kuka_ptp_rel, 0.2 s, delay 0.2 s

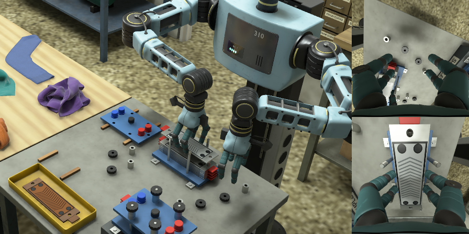R joints 85 15 -94 101 -96 85 87, 389 23 96, 0 0 -100, -100 0 0, 53, tips 19 -35 131, 19 35 131, -19 35 131, -19 -35 131. L joints 78 58 -77 115 -95 95 76, 435 219 144, 0 0 -100, 94 34 0, 68, tips 19 42 128, 19 -42 128, -19 -42 127, -19 42 127. Torso joints 743. Base. Camera 1441 819 1125, -63 -52 -58, -68 73 9

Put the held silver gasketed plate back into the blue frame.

R: PTP_REL {A1 0.00, A2 -0.04, A3 0.00, A4 -0.05, A5 0.00, A6 0.01, A7 0.00}
R: GRIP(38.0)
L: GRIP(68.6)
